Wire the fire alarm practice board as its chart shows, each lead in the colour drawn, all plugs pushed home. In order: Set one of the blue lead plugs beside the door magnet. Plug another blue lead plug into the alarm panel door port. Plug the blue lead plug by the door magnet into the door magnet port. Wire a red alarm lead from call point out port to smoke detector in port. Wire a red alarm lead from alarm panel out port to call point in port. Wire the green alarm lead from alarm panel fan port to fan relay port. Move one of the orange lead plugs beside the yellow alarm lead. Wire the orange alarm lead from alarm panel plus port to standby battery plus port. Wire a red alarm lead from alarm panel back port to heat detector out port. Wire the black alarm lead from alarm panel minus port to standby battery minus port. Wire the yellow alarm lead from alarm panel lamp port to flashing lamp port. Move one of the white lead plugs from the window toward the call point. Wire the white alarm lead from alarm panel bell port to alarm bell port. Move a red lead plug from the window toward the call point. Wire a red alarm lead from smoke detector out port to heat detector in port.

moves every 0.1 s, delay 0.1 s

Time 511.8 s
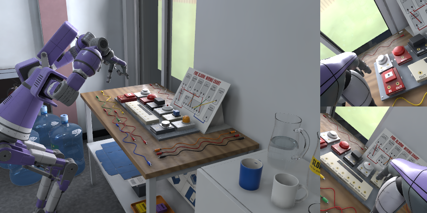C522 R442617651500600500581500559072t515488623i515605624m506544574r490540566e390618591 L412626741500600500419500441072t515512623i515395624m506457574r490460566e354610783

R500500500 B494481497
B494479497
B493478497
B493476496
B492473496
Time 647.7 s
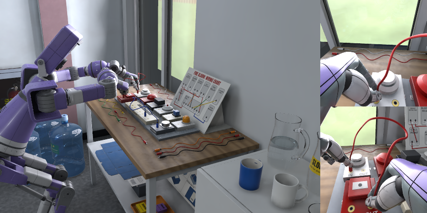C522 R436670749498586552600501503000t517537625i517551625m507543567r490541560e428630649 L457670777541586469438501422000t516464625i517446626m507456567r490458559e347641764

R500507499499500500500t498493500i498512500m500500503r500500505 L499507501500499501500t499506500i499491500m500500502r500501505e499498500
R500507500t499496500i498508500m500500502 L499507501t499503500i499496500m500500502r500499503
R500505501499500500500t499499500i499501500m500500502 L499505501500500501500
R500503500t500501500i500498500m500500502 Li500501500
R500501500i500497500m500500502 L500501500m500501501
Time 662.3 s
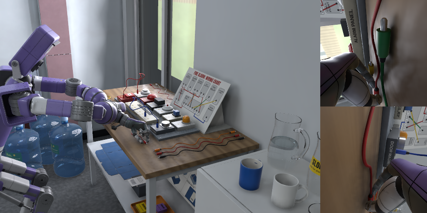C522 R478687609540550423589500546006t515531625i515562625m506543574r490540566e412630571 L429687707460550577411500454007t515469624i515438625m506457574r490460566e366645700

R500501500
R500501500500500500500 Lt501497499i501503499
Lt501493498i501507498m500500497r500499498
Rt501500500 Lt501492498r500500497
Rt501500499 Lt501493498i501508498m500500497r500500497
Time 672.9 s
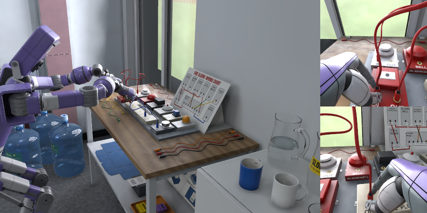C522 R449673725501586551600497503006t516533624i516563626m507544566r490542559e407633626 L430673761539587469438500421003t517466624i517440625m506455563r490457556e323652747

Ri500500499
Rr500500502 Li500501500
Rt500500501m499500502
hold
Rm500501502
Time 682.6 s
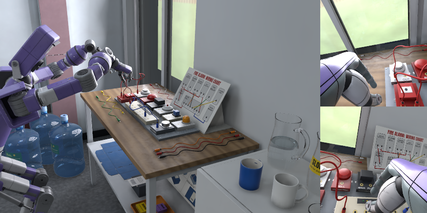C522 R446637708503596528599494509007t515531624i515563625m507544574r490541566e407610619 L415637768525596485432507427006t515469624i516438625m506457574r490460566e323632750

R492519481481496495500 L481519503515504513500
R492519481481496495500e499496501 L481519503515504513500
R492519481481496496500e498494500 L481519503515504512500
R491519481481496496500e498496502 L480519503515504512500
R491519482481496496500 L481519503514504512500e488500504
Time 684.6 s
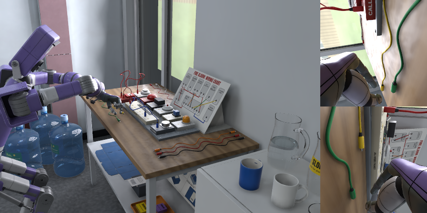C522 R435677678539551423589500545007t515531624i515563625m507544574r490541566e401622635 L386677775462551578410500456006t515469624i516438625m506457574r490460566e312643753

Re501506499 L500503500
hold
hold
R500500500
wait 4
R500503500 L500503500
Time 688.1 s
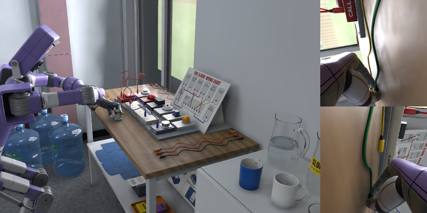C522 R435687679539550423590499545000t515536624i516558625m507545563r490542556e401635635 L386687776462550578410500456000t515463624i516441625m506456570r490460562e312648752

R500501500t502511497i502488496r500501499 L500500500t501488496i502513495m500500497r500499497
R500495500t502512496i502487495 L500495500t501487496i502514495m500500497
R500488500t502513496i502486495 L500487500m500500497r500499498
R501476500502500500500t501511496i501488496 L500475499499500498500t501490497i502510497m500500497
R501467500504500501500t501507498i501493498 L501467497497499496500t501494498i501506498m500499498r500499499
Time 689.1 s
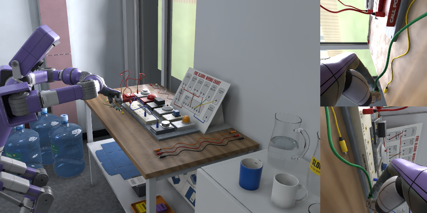C522 R437668679534565432590498544001t515536624i516558625m507545564r490542557e406624628 L388667771468565569413508452000t515463624i516441625m507455564r490458557e312640753

R508471501518502507500m500500501 L507471488488494486500
R507473501517501507500 L506472488488495486500
R507473501517501506500 L506473488488495486500
R507473501517502506500 L506472488487494485500
R508473500518502507500 L506472488487494485500
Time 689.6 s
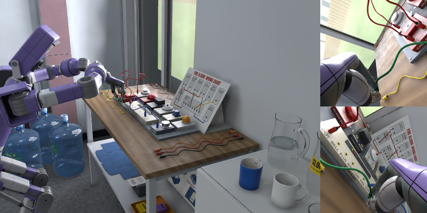C522 R440654681523587456592496540001t515536624i516558625m507545565r490542557e409618617 L392653764482585549422518440000t515463624i516441625m507455564r490458557e314636753

R508473500518501507500 L506473488488495486500
R508473500517501507500 L506474487488495486500
R509478502517502507500 L508477483488494486500e508494498
R513481503518502507500e503499486 L512480477487494485500e511495497
R517488505517501506500 L517487468488495485500e517500494
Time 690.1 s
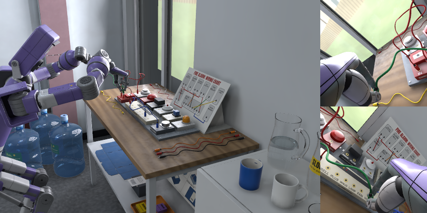C522 R444640683510599486593496536001t515536624i516558625m507545565r490542557e411616608 L396639756503596527434522428000t515463624i516441625m507455564r490458557e317633752

R520492507517501506500i501493498 L521492460488495485500e522502491
R521497508517502507500 L522497456488495486500e521498491
R522498508518502507500t500508498i501492498 L523498454488495486500e520493491
R523498507518501506500t501510497i502490497m499500499r500500499 L524498453488495486500t500492498i501508498e522494489
R523499507517501506500t501511497i502489496r500501499 L524498453487495486500t501491497i502510497e524499487
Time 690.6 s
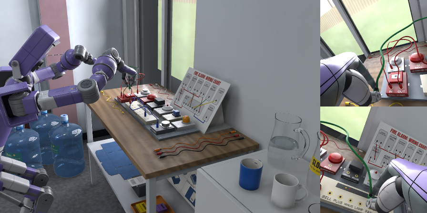C522 R454636688497598518595497532001t515536624i516558625m507545565r490542557e413619604 L408635734528596506448521417000t515463624i516441625m507455564r490458557e327632748

R522499508517502506500t501512496i502487495m500500498 L523498455487495486500t501489497i502512496m500500499r500499499e522497487
R520499508516502506500t501513496i502486495 L521499458489495487500t501488496i502513495e522499486
R515499506512501504500t502514495i502487495 L516499468492496490500t501487496i502514495e517500488
R510500504508501502500t502512496i502489496r500500499 L511500479494498493500t501486495i502514495r500500499e512503491
Rt501510497i501490497 L505500490t501488496i502512496
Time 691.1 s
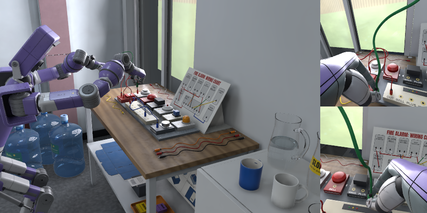C522 R464635692487589544596499529000t515536624i516557625m507545563r490543556e413625604 L420634711549587491459514410000t515463624i516442625m507455563r490457556e339631741

Rt501505498i501495498 Lt501492498i501507498
R500499500500500500500i501494498m500500501r500499501 L500499500500500499500t501494498i501506498r500500501
Rm500500502r500499502 Lm500500501
R500500500 Lr500501501
Lr500501501
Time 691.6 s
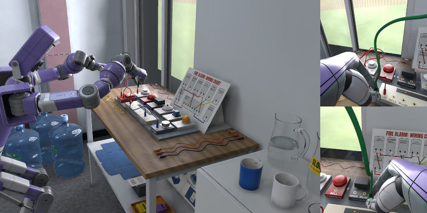C522 R465635693487587548596499528001t515536624i516558625m507545564r490542556e413625604 L421634708553584489461513409000t515463624i516441625m507455563r490457557e341632740

hold
hold
hold
B501500500
B503497500
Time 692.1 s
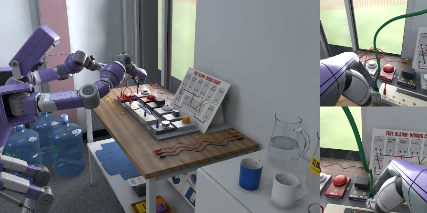C522 R465635693487587548596499528001t515536624i516558625m507545565r490542557e413625604 L421634708553584489461513409000t515463624i516441625m507455564r490458557e341632740

B506491500
B510484500
B514478500
B518474500
B520470500
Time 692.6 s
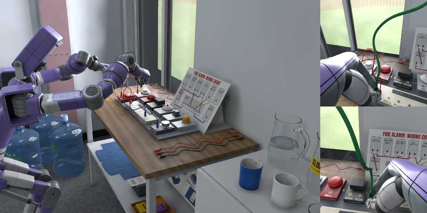C522 R472635690487587548596499528001t515536624i516558625m507545565r490542557e420625600 L427634705553584489461513409000t515463624i516441625m507455564r490458557e347632736

B522467500
B523465500
B525464499
B525464499
B523466500
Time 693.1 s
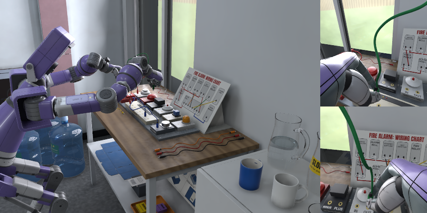C522 R490635679487587548596499528001t515536624i516558625m507545565r490542557e438625590 L446634694553584489461513409000t515463624i516441625m507455564r490458557e365632726

B521469500
B519472500
B516476500
B512481500
B509487500
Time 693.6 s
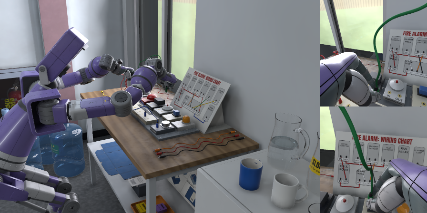C522 R508635669487587548596499528001t515536624i516558625m507545565r490542557e455625580 L464634685553584489461513409000t515463624i516441625m507455564r490458557e383632717

B505493500
hold
hold
hold
hold
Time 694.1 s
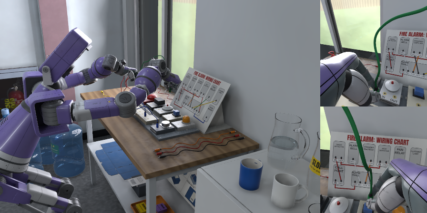C522 R511635668487587548596499528001t515536624i516558625m507545565r490542557e459625578 L467634683553584489461513409000t515463624i516441625m507455564r490458557e387632714

hold
hold
hold
R500509500t500508498i501493498 L500509500t502492498i501508498
R500520500i501492498 L500520500
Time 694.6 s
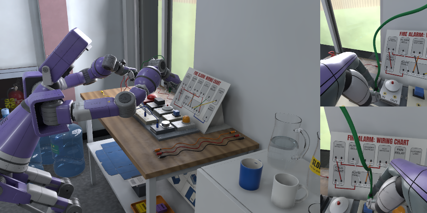C522 R511635667487587548596499528001t515536624i516558625m507545565r490542557e459625578 L467634683553584489461513409000t515463624i516441625m507455564r490458557e387632714

R500534500m500500499r500501499 L500534500m500500499r500499499
R499544501 L499544500i502509497
R499547500 L499547500499500501500e490524504
R499544500500499501500 L499545501e490520503
R500532500 L499533500
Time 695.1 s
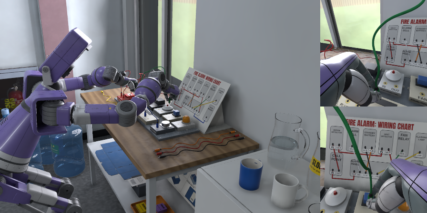C522 R511653668487587547596499528000t515536624i516558626m507545564r490543556e460636574 L467652683552584489461512409000t516463624i516442625m507455563r490457557e383642716

R500519500 L500519500
R499510500 L500509500
L500503500
hold
hold
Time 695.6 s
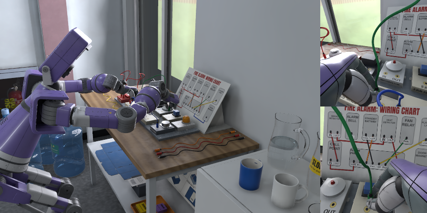C522 R511663668486587548596499529000t515536624i516558626m507545564r490543556e459642573 L467662683552585488461512409000t516464624i517442625m507455563r490457557e381647716

hold
hold
R500499500
hold
hold
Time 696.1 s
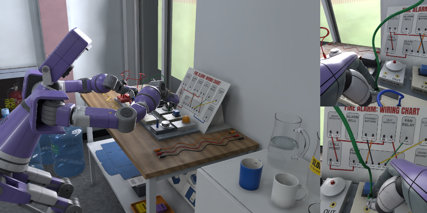C522 R511663668486587547596500529000t515536624i516558626m507545564r490543556e459641573 L467662683552585488461512409000t516464624i517442625m507455563r490457557e381647716

hold
hold
R500502501500500499500 L502503500499500502500t501490497r500500499
R500505502500500498500 L504506499497500504500
R500507503500500498500 L505507499495500505500
R500507503500500498500 L506508499495500505500
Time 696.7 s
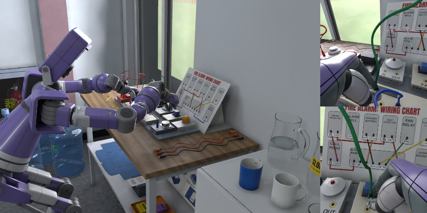C522 R511664668488587547596498529000t515536624i516558626m507545564r490543556e459642573 L468664682549586486460508409000t516463624i516441626m507455563r490457556e382647716

R499510504t502508498i502491497m500500499r500500499 L506511499497500504500
R499513504500500499500 L506513499
R500513502 L504512500
R500509501e500501499 L501510500
R500506500 L499507500
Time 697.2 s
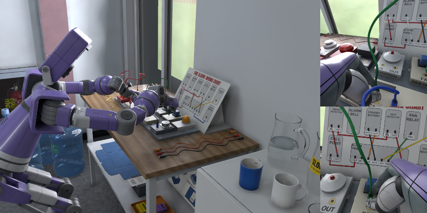C522 R511670670489587547596496529000t516536624i517558626m507545563r490543555e459645574 L470670682545588483460502408000t516463624i516441626m507455563r490457556e383650714

R500505500 L499505500
R500505500 L500504500
R500504500 L500505500
R500504500 L500505500
R500505500t501510497 L500505500t501489496i501511496
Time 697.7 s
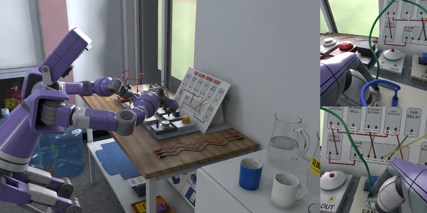C522 R511672670489587548596496529000t516536624i517557626m507545563r490543555e458646573 L470672682545587483460503408000t516463624i517441625m507455563r490457556e383651714

Rt501512496i501489496 L501505500499500501500t500487495i501513495
Rt501514495i502487495 Lt501485495i502515495
Rt501515495i502485494 Lt501484494i503517494
Rt501517494i503483493 Lt501482493i503519493
Rt501519493i503481492 Lt501481493i503520492
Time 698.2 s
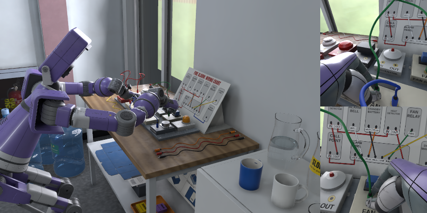C522 R510672670489587548596496529000t516537624i516557625m507545563r490543555e458646573 L470672682545587482460502408000t516462624i516442625m507455563r490457556e382651714

hold
hold
R501503500499500500500
hold
R501504500501500501500t502521491i500478490 L500505500500500500500t501479491i504523490e499499502
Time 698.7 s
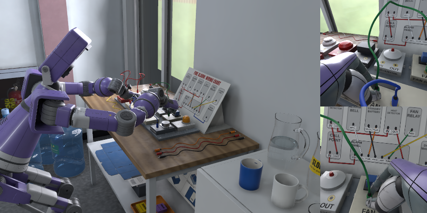C522 R511672670489587547596496529000t516537624i520557626m507545563r490543555e458646573 L470672682545587482460502408000t516462624i516442625m507455563r490457556e382651714

R501506499503500502500t503522491i501478489 L499506500500500498500t501478491
R501508498504500502500i500477489 L498508500500500497500
R501510499 L499509500i501524489
R500512500 L501510500
R500513501 L501511501
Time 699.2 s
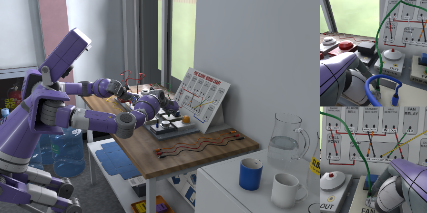C522 R511673669488585552596496529000t518537624i518557625m507545563r490543555e458648571 L470673682549585482460504408000t516461624i519442626m507455563r490457556e381652715

R500514501 L501512501
hold
R500510501 L502507500
R500502501 L501501500
R500500501 L501499500
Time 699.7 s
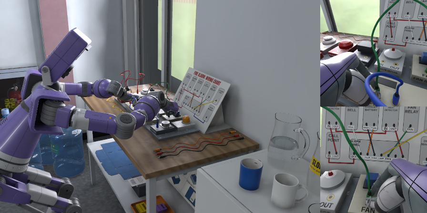C522 R511675669488585552596496529000t518537624i518557625m507545563r490543555e458649571 L470674682549586482460504408000t515462624i517442626m507455563r490457556e381653715

L501499500
Lt503480492i503521491
Rt500520492i502480491 Lt502487496i501514495m500499499
Rt500514495i501486494 Lt502491497i501511496
Rt499510497i500489496
R500501500t500513496i501487495
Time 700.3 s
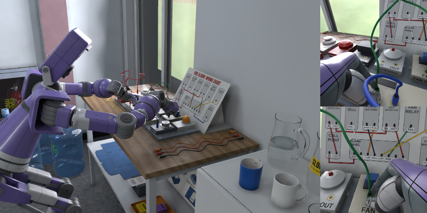C522 R511674669488585551596497529000t517537624i517557625m507545563r490543555e458648572 L470674682548586482460503408000t515463624i516442626m507454562r490457556e381652715

Rt500507498i501492498 Lt502494498i501506498
R500500499t501501500i501499500 L500499500t500499500i500501500
R501497498t501500500i501501500 L499496500t500501500i500499500
R502492496t500499500i500501500 L497492501t500501500i500499500
R502483492t500498499i500502499 L493485502t500502500i499498500
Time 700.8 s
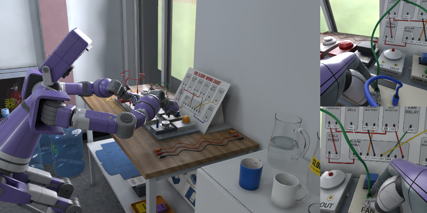C522 R511674669487585551596497529002t517535625i517559626m507545563r490543555e458648571 L470673682548586482460503408002t514464624i516440626m507454562r490457556e381652715

R502474489 L490476503t500503500i499497500
R503466489t499497500m500499504r500498504e503481493 L490467504t500504500i499498500m500499503r500502504e498481506
R502459491i499502501r500499505e503477496 L491459504m500502507r500501505e501476505
R502452492m500499505r500499505e503475500 L492453503m499502508r500501505e505474502
R502449493t499499500r500499506e502474503 L494449502t501500500m499501504r500501506e507473500
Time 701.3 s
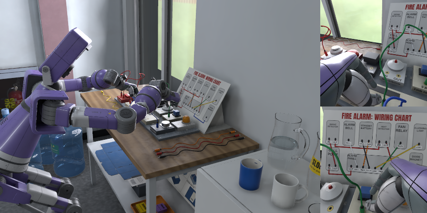C522 R512656664488585551596497529006t516532624i516562626m507544566r490542560e460641568 L465656684548586482460503408007t514468624i515437626m507456567r490458560e380645717

R501446495e501471506 L495447502t501500500m500500502e507470498
R501447495m499500502r500499504 L495448502m500500502r500501504e503462500
R501454496 L495455501e498458501
R501467497m500500502 L497468502m500500502e495465501
R501479498m500500502 L499480501m500500502e495474500
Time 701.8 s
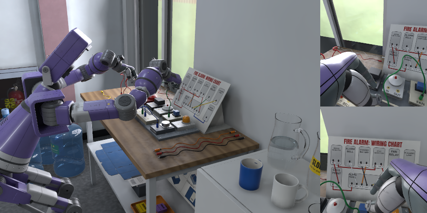C522 R513630661488585551596497529006t515532624i516562626m506543570r490540566e460626572 L462630685548586482460503408006t515468624i515437626m506456572r490460566e382627718

Rm500500502 L500492500m500500502
R500498500m500500502 L500498500
Rm500500502 Lm500500501
Rm500500502
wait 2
B502498494
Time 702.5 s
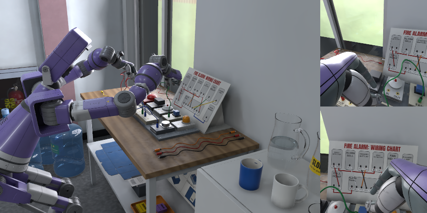C522 R513627661488585551596497529006t515532624i516562626m506543574r490540566e460623573 L462627685548586482460503408006t515468624i515437626m506456574r490460566e381620718

B506493483
B512486469
B517480456
B520475444
B523472436
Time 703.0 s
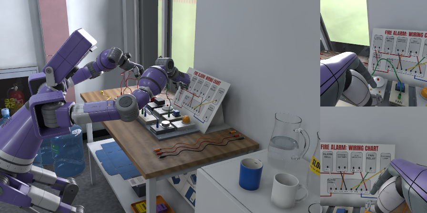C522 R523626643492585552598497521006t515532624i516562626m506543574r490540566e463623560 L475627672547586478453503412006t515468624i515437626m506456574r490460566e397620711

B525469430
B526467427
B527466424
B527466425
B525468428
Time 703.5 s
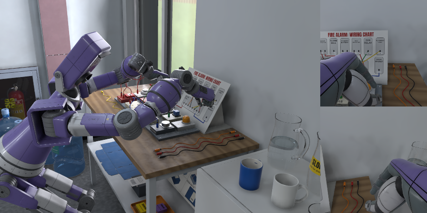C522 R548627584506585552600497495006t515532624i516562626m506543574r490540566e468623519 L508627624539586467432503427006t515468624i515437626m506456574r490460566e443620682

B523470433
B520475443
B518479453
B513485465
B508491479
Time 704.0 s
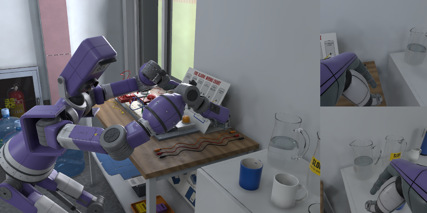C522 R556627524518585550596497471006t515532624i516562626m506543574r490540566e463623483 L527627572530586459416503446006t515468624i515437626m506456574r490460566e476620647

hold
hold
hold
hold
hold
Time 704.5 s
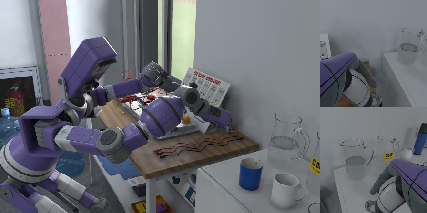C522 R555627519519585549595497468006t515532624i516562626m506543574r490540566e461623477 L528627568529586458415503448006t515468624i515437626m506456574r490460566e480620641

R497500498498500500500 L502502503502501500500
R493498498495499501500 L505505507505503500500
R488497495492499502500 L509509513509505499500
R484497493488498502500 L513512518512507499500
R480496491485498502500 L516515521515508499500
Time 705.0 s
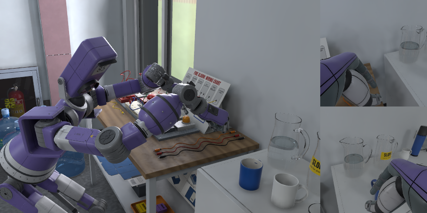C522 R553626517518588543595496469006t515532624i516562626m506543574r490540566e460622476 L530629571528589463413507452006t515468624i515437626m506456574r490460566e480621643

R478495491484497503500 L517516523516509499500
R476496490483497504500 L517517524517510499500
R476496490483497503500 L517518525517510499500
R477496491483498503500 L517518524517509499500e494500511
R477496491483498504500 L518518524518509499500
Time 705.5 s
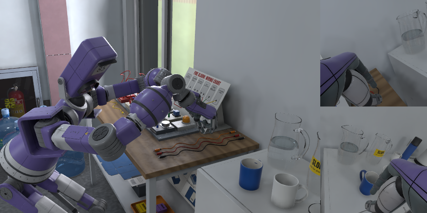C522 R541625511513598516597492476006t515532624i516562626m506543574r490540566e457617472 L538638584525596486406520472006t515468624i515437626m506456574r490460566e477623650

R477496491483497504500 L517516524517510498500
R477497490483497503500e491488493 L517517524517510499500
R477498491484497503500 L516514523517509499500
R477500491484497504500 L515511521517509499500
R477501490483498504500 L515508521517510499500
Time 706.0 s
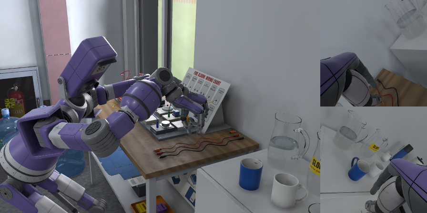C522 R527623504507598483598490484006t515532624i516562626m506543574r490540566e452611468 L549647599527595516404527499006t515468624i515437626m506456574r490460566e474624654

R478503491484498503500 L514503520517510498500
R477503491484498503500 L514501520517510498500
R478504491484498503500 L513501519517509499500
R477504491484497503500 L514501520518509499500
R478504491484497503500e489489494 L514501520517510499500
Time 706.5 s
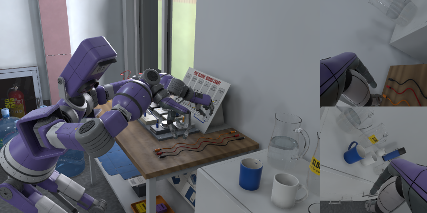C522 R516624498504590457599491490006t515532624i516562626m506543574r490540566e449610465 L556649609533587537406526522006t515468624i515437626m506456574r490460566e472624657

R478504491484498503500e488486495 L515503519517510499500
R478505491485498503500e490490495 L517506520517510499500e498499505
R481505492486498503500 L522512519516509499500e499500501
R482505492487498503500 L528517520516509499500
R483506493488499503500 L532524518515509499500
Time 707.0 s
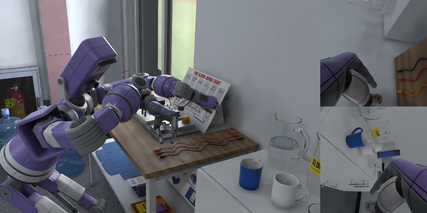C522 R503626492503573431600494498006t515532624i516562626m506543574r490540566e443605461 L567652622543569558413515547006t515468624i515437626m506456574r490460566e471624658

R484506493489499503500 L536528518515509498500
R486505494490499502500e492492497 L536529517514508498500
R487504494490499502500e490487498 L534530517512507499500
R488503495491499502500e491487499 L529530514509506499500
R489503496493499502500e493491499 L524530511506504499500
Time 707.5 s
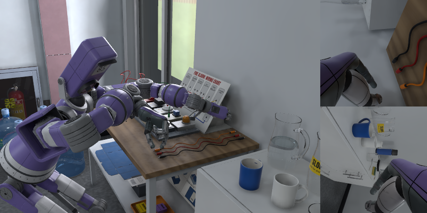C522 R495628488502558418600498501006t515532624i516562626m506543574r490540566e439603459 L586666632553553566421502561006t515468624i515437626m506456574r490460566e476630652

R491502496495499501500e493492499 L519527508
R493502497496499501500e495494500 L514524506
R496500498497500501500e498497500 L509518504
R498500499498500500500e499497501 L505513502
R499500500499500500500 L503506501
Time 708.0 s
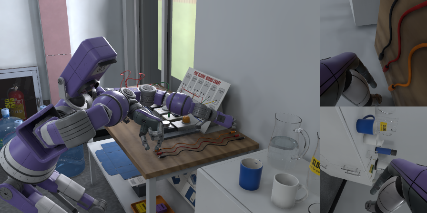C522 R491628486502551414600500502006t515532624i516562626m506543574r490540566e436599459 L594678636555550567423500563006t515468624i515437626m506456574r490460566e480637643

R499500500
hold
hold
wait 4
L499500501
hold
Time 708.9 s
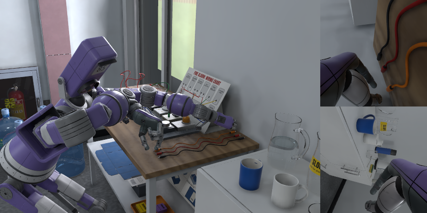C522 R491628486502550413600500502006t515532624i516562626m506543574r490540566e436598459 L594679636555550567423500563006t515468624i515437626m506456574r490460566e480638642

L500500500
hold
L500502500
L500506500
L501511501
